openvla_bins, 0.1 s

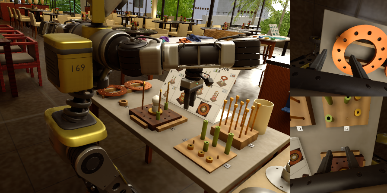R 190 36 974, -6 92 38, -67 24 -70, 35. L -258 -70 1337, -6 92 38, 78 -19 60, 60. Base. Camera 1297, 7 -92 -38

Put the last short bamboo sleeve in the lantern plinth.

138 137 117 141 141 145 80 128 128 128 128 128 128 140 128 128 128
